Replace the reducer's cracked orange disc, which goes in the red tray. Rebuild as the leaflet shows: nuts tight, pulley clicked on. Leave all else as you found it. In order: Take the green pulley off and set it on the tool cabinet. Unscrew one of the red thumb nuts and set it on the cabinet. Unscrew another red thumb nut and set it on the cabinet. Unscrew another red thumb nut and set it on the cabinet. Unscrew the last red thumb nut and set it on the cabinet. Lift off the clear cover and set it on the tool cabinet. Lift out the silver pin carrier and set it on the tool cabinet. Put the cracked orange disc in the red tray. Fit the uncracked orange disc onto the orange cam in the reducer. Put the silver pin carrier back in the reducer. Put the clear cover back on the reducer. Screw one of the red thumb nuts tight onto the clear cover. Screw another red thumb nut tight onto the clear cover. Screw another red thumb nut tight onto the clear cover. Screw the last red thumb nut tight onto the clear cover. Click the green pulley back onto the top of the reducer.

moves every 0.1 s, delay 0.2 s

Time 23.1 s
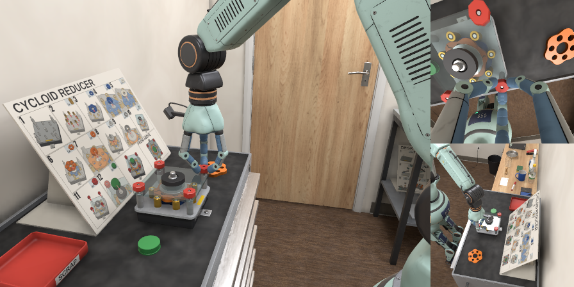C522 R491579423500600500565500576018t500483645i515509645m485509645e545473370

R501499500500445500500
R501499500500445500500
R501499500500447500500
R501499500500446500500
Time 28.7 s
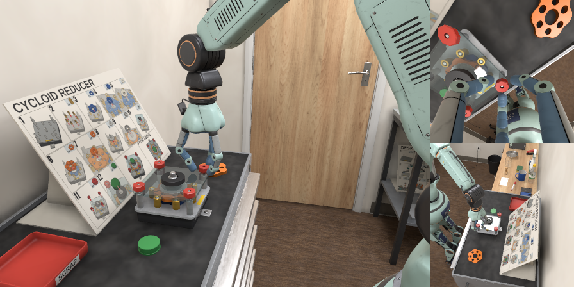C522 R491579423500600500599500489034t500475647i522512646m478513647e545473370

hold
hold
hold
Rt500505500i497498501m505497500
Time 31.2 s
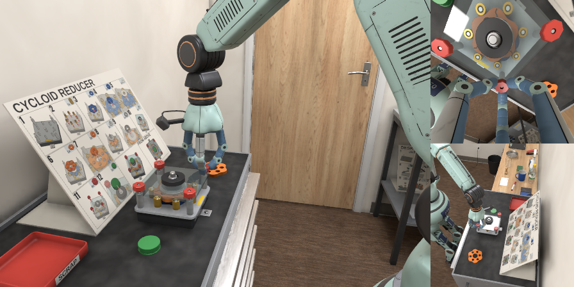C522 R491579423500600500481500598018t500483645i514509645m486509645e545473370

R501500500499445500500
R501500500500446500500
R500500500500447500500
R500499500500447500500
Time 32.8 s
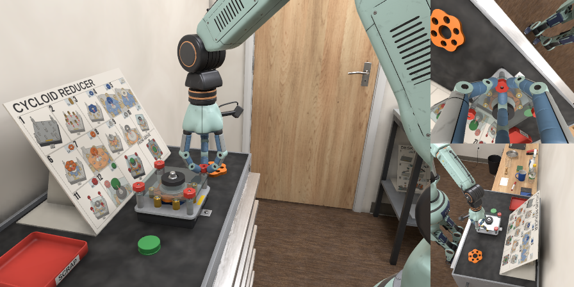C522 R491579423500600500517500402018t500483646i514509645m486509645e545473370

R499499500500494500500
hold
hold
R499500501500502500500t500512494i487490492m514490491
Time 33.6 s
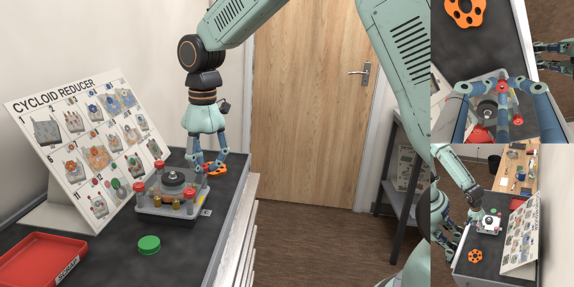C522 R491579423500600500533500405023t500480646i517510646m484511646e545473370

R500500500500548500500t500494500i505503500m494502500
R500500500500553500500t500496501
R500500500500553500500i502501501
R500500500500553500500i501500501m499500501
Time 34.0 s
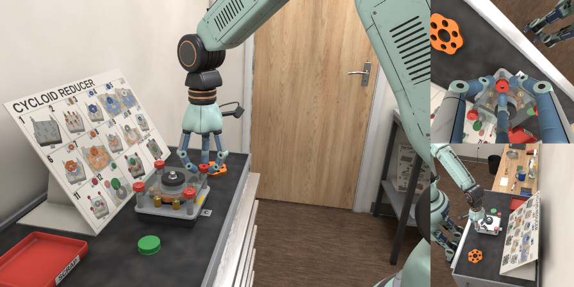C522 R491579423500600500463500407034t500475646i521513646m478513646e545473370

R500500500500552499500
R500500500500553499500
R500500500501553500500
R500500500501554500500
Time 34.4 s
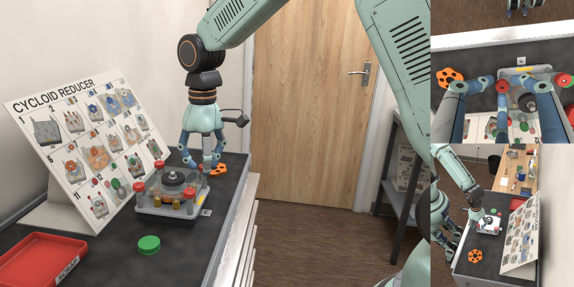C522 R491579423500600500413500451035t500474647i522513647m478513647e545473370

R500500500500553500500
R500500500500554500500
R500500500500553500500
R500500500500554500500
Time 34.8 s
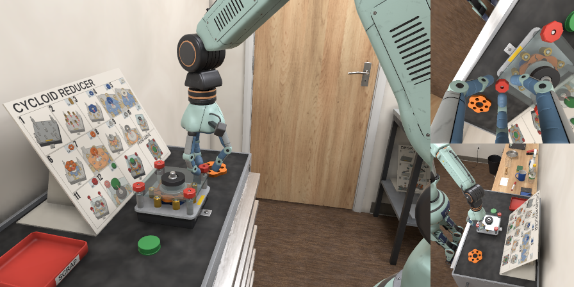C522 R491579423500600500408500538035t500474647i522513647m478513647e545473370

R500500500501554500500
R500500500501553500500
R500500500500553500500
R500500500500554500500
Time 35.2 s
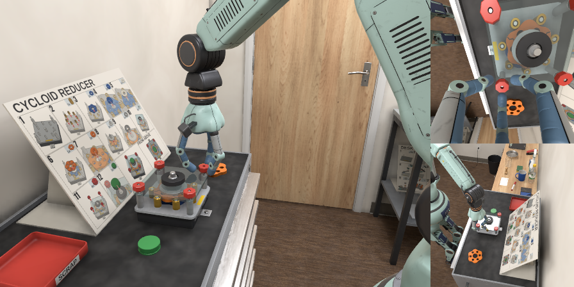C522 R491579423500600500454500589035t500474647i522513647m478513647e545473370

R500500500500549500500
R500500500500530500500
R500500500500512500500
hold
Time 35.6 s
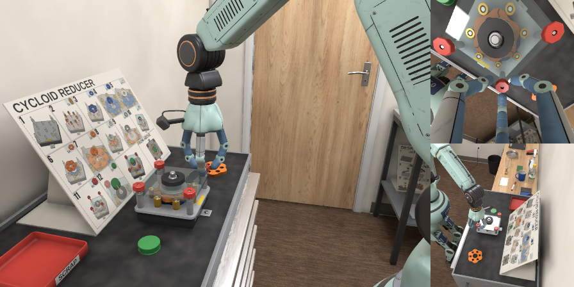C522 R491579423500600500520500598035t500474647i522513647m478513647e545473370

hold
Rt500505500i495497500m505497500
hold
Rt500505500i495497500m505497500
Rt500501499i498499499m502499499
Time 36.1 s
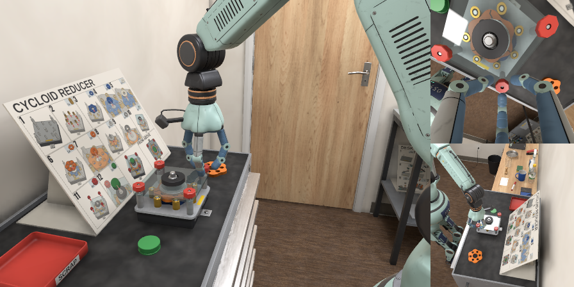C522 R491579423500600500520500598031t500477647i520512647m480512647e545473370

Rt500507497i491495495m509495495
Rt500515493i480489489m519489489
Rt500521489i473485482m526485482
Rt500516492i479488487m521488487
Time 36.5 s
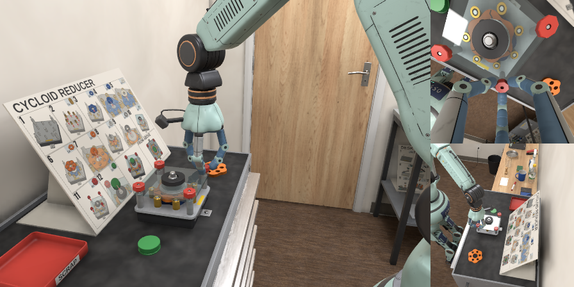C522 R491579423500600500520500598019t500482645i515509646m485509645e545473370

R501499500500496500500i479488487m521488487
R501499500501479500500t500516492i478488486m522487486
R501499500501460500500t500518491i476487485m523487485
R501499500500451500500t500520489i474486482m526485482
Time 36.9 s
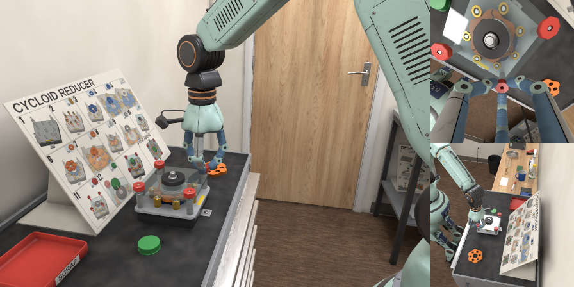C522 R491579423500600500507500600019t500483645i515508645m485509645e545473370

R501499500500449500500t500521488i472485480m528484480
R501499501500450500500i471484479m529484479
R501499501500449500500t500522488
R501499501500448500500
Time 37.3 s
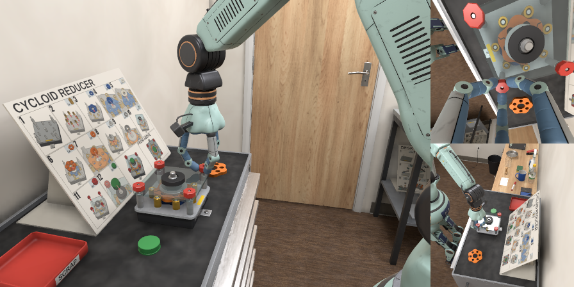C522 R491579423500600501438499578018t500483645i515508645m485509645e545473370

R501499501500450499500i471485480
R500499501500450499500
R500499501499449500500
R500499501499449500500
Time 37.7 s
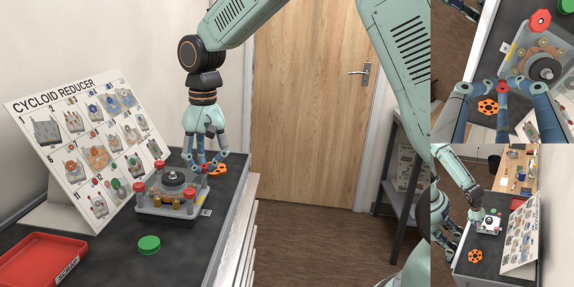C522 R491579423500600501400500503018t500484645i515508645m485509645e545473370

R500499501500450500500
R500499500500450500500
R500499500500449500500t500521488i470486479m528483479
R500500500500449500500
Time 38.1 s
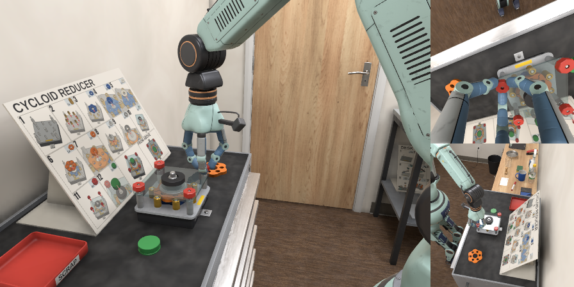C522 R491579423500600500425500434018t500484645i515508645m485509645e545473370

R500500500500450500500
R500500500500450500500
R500500500500449500500
R500500500500449500500
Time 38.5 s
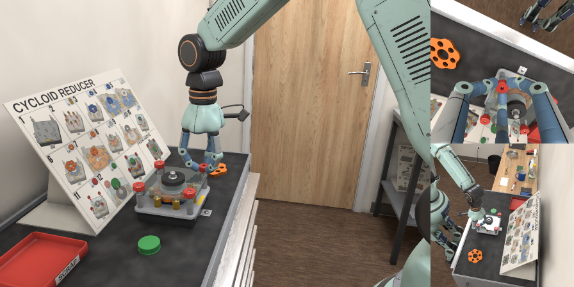C522 R491579423500600500492500400018t500484645i514509645m485509645e545473370

R500499500500454500500
R500497500500477500500
R500493500500504500500
R500488500500525500500
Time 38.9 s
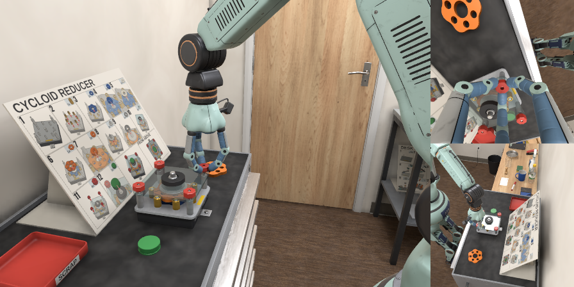C522 R491578423500600500538501408018t500484645i514509645m485509645e545473369

R500484500500538500500
R502486504500544500500
R504490508500548500500
R506498513500549500500
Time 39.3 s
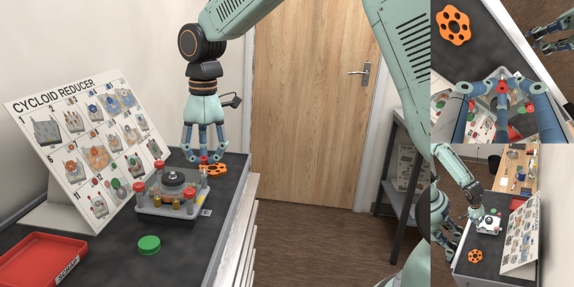C522 R491572424499600501483501402018t500484645i514509645m485509645e547471368

R508505517500550500500
R509510517500549500500
R508513516500550500500
R507514514501549500500
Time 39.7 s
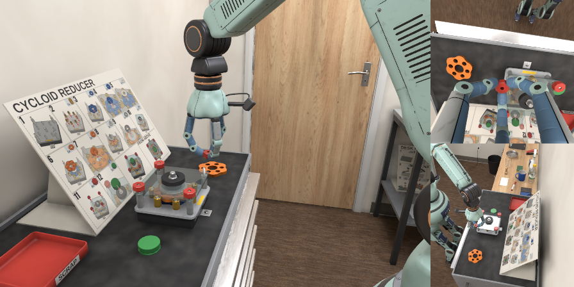C522 R495574431500600500420500440018t500484645i514509645m485509645e547473371

R507516513501549500500
R506518510500549500500
R504520508500549500500
R503520508501548500500
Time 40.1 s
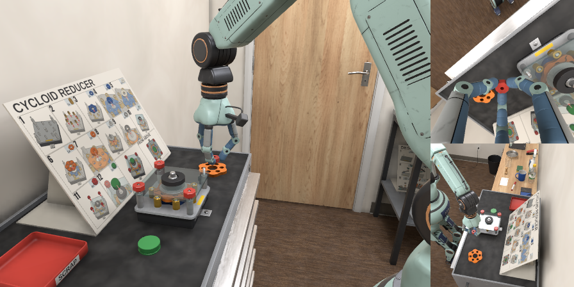C522 R498582436500600500400500509018t500484645i514509645m485509645e545475376

R504522507501546500500
R503525505500536500500i471486480m529485480
R502528503500525500500
R501523502500512501500
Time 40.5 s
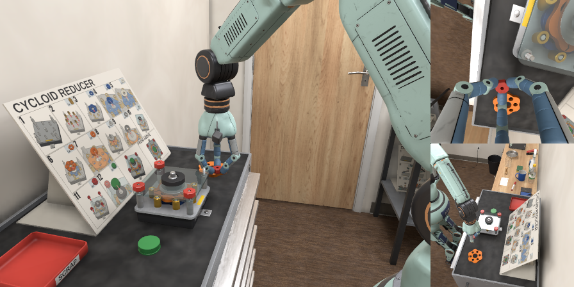C522 R499591438500600500421500561018t500484645i514509645m485509645e542479381

R500517500m530484479
R500508500501500500500
hold
hold
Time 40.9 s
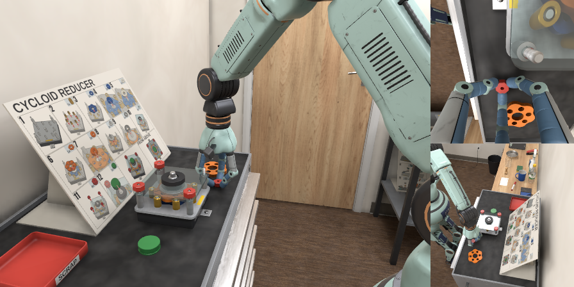C522 R499598439500600501428500569018t500484645i514509645m485509645e540482384

hold
Rt500511494i484493491m516491491
Rt500499500i499500500m501500500
Rt500498500i502501500m498501500
Rt500496500i503502500m497502500
Rt500497500i503502500m497502500
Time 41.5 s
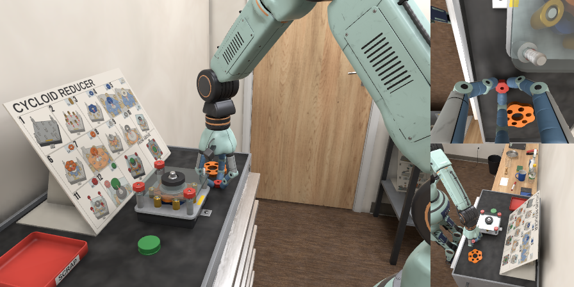C522 R499598439500600501428499569023t500481645i516510646m482510646e540481384

hold
Rt500498500i503501500m498501500
Rt500497501i503501500m498501500
Rt500497501
R500499500t500497501i502501501
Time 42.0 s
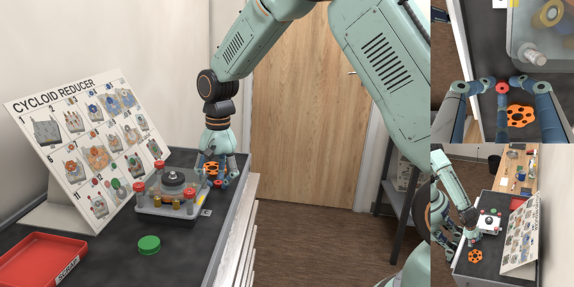C522 R499598439500600501428499569032t500477646i520512646m479512646e540481384

hold
R500499500
R500493500499501500500
R499482499499502500500
R496470496500508500500
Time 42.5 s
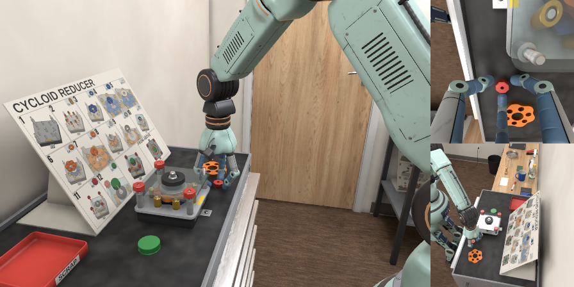C522 R499597439500600500428500569034t500475646i522513647m479512646e541481383

R490460491501517500500
R486458487500524500500
R484462486500528500500
R483471486500529500500
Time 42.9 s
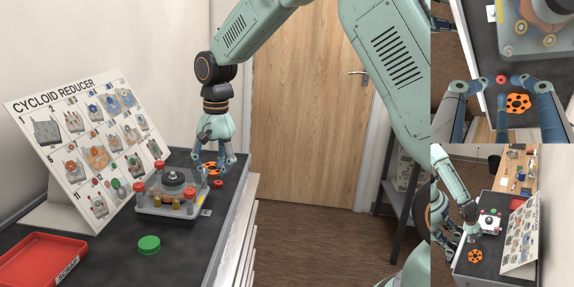C522 R495581435500600501445499584034t500475646i522513647m479512646e544476377

R483481486500529500500
R481489483499534500500
R476492480500541500500
R473494477500546500500
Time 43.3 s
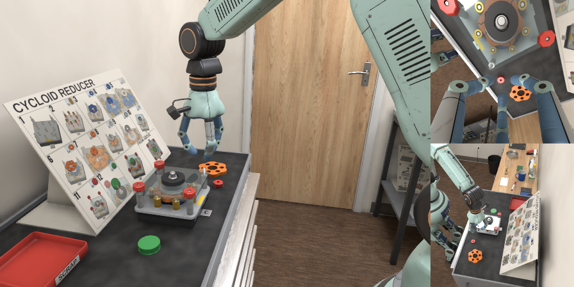C522 R489572430500600501481499598034t500475646i522513647m479512646e544474372

R473495476500547501500
R473497476500548501500
R473499477500549500500
R473501477500549500500
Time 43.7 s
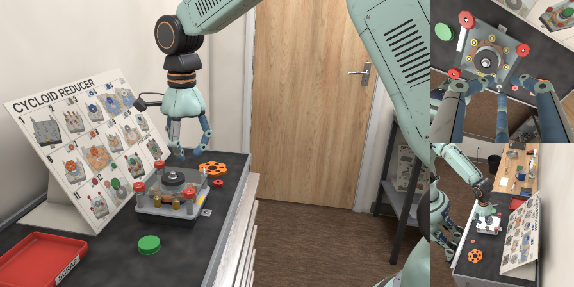C522 R476570419500600501554499584034t500475646i522513647m479512646e540475368

R473502476500547501500
R474503476500547501500
R475504478500545501500
R479510482500538500500
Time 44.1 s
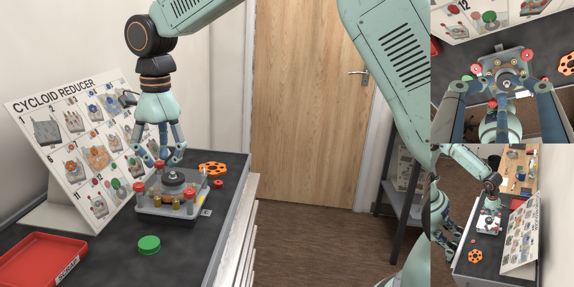C522 R466570409500600500593500536034t500475646i522513647m479512646e534477366

R486518488500525500500
R492521493500514501500
R497517497500506501500
R500510500
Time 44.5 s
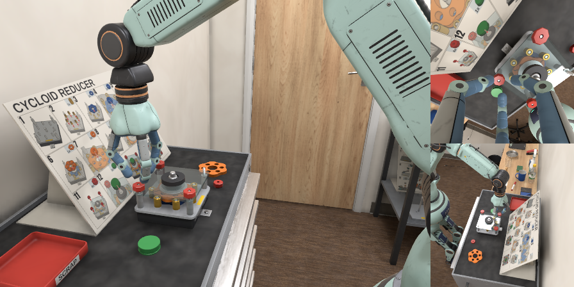C522 R458576403500600500599500488034t500475646i522513647m479512646e529480366

hold
R501501500
hold
R500500500
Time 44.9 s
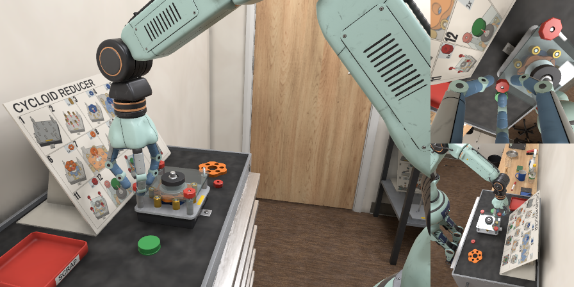C522 R457580402500600500599500485034t500475646i522513647m479512646e528481366

Rt500504501i495497500m503498501
hold
Rt500505500i495497500m504498500
Rt500505500i496497500m505497500
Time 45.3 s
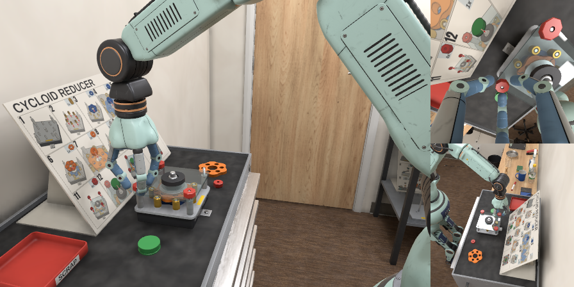C522 R457580402500600500599500485029t500478647i519511647m480511647e528481366

Rt500508497i492495496m509495496
Rt500516492i481489489m519489489
Rt500523487i473484480m527484481
Rt500519490i476486484m523487485
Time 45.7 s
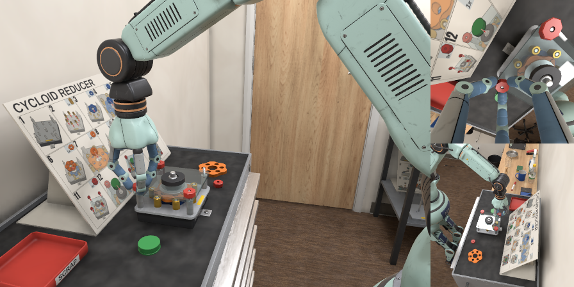C522 R457580402500600500599500485020t500482646i515509646m484509646e528481366

R500499500500488500500t500519490i476486484m523487485
R501499500500467499500t500520489i475485483m524487484
R501499501500452499500
R501499501499447500500
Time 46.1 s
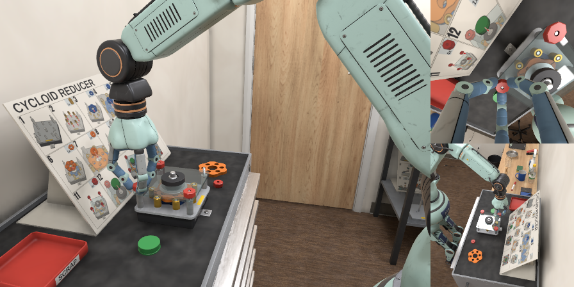C522 R457580402500600500598500517018t500483646i514509646m484507646e528481366

R501499501499447500500
R501499500500446500500
R501499500500446500500i477485484m525490484
R501499501499446500500
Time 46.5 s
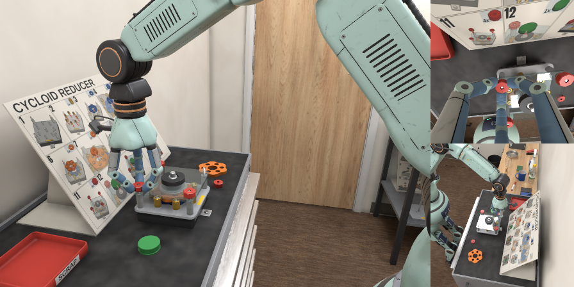C522 R457580402500600500564500577018t500483646i514509646m484507646e528481366

R501499501499446500500
R501499501500446500500
R501499501500447500500
R500499500500446499500
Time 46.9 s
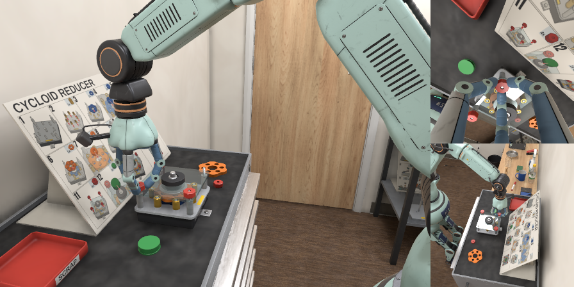C522 R457580402500600500479500598018t500483646i515509646m485508645e528481366

R500499501500447499500i476484483m525489484
R501499501499447500500
R501499501499446500500
R500499501500446500500
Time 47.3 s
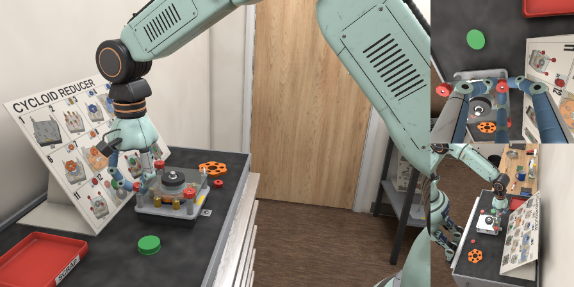C522 R458580402500600500415500553018t500483646i515509646m485508645e528481366

R500499500500446500500
R501499500500446500500
R501499500500446499500
R500499500500446499500
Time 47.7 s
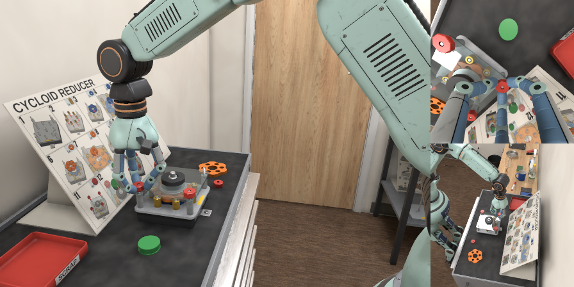C522 R458580402500600500403500476018t500483646i515509646m485508645e528481366

R500499500499446500500
R501499500499446500500
R501499500500447500500
R501499500500445500500
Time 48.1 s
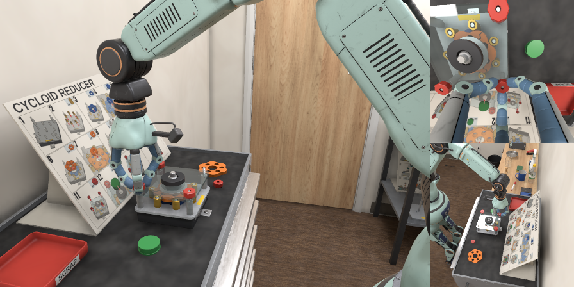C522 R457580402500600500450500413018t500483646i515509646m485508645e528481366

R501499500500445500500
R501499500500447500500m526490483
R501499500500446500500
R501499500500447500500
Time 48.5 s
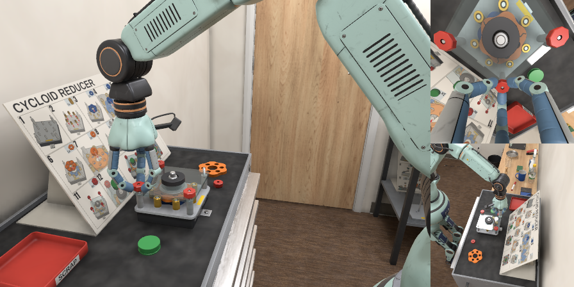C522 R457580402500600500528500404018t500483646i515509646m485508645e528481366

R501499500500458500500i476483482
R501499500500479500500
hold
hold
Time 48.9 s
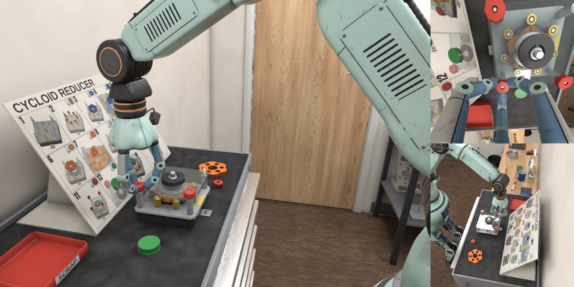C522 R457580402500600500570500428018t500483646i515509646m485508645e528481366

R501499501500502500500t500516492i481487487m520492488
R501499501500505500500t500505498i493495497m507497497
R501499501500513500500t500499500i501500500m499500500
R501499500500524500500t500497500i502501500m497501500
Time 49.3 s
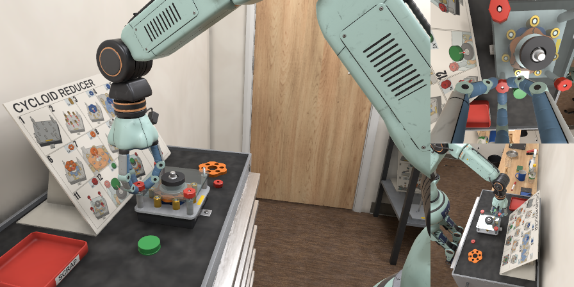C522 R457580402500600500568500427019t500483646i515509646m485509646e528481366

R501499500500537500500t500495500i504503500m496502500
R500500500500547500500t500494500i506504500m495502500
R500500500500551500500i505503500m496502500
R500500500500551500500
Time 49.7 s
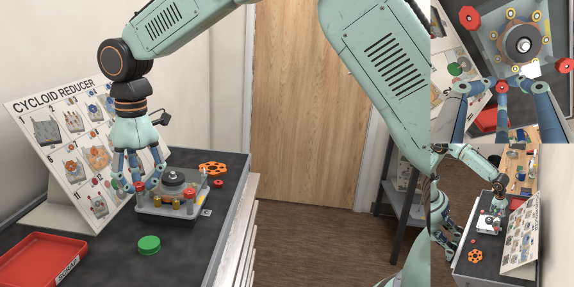C522 R458579403500600500514500401031t500476646i520512646m480511646e528481366

R500500500500552500500
R500500500500552499500
R500500500500552499500
R499500500501551500500
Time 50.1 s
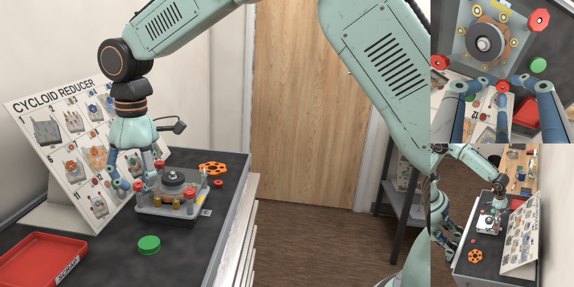C522 R458579403500600500440500420035t500475646i522513646m478512646e528481366

R500500500501551500500
R500500500501551500500
R500500500500551500500
R500500500500552501500
